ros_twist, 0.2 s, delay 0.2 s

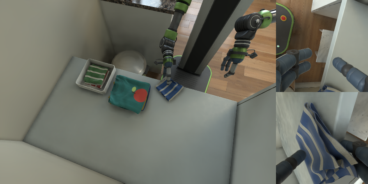R 430 -133 14, 74 33 -59, -54 -24 -81, 52, tips 0 -34 145, 12 35 146, -12 35 146. L 312 133 133, 27 7 -96, 93 23 28, 33, tips 0 26 145, 12 -24 146, -12 -25 147. Base. Camera 847 -91 831, -32 -20 -93, -43 90 -5

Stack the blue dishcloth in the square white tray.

right_twist: {linear: {x: -0.005, y: -0.003, z: 0.011}, angular: {x: 0.00, y: 0.00, z: 0.00}}
right_gripper: {position: 0.042}
right_thumb: {thumb_x: 0.000, thumb_y: -0.008, thumb_z: 0.003}
right_index: {index_x: 0.000, index_y: -0.006, index_z: 0.000}
right_middle: {middle_x: 0.000, middle_y: -0.009, middle_z: 0.002}
left_twist: {linear: {x: 0.000, y: 0.000, z: 0.000}, angular: {x: 0.00, y: 0.00, z: 0.00}}
left_gripper: {position: 0.033}
left_thumb: {thumb_x: 0.000, thumb_y: 0.000, thumb_z: 0.000}
left_index: {index_x: 0.000, index_y: 0.000, index_z: 0.000}
left_middle: {middle_x: 0.000, middle_y: 0.000, middle_z: 0.000}
cmd_vel: {linear: {x: 0.000, y: 0.000}, angular: {z: 0.00}}
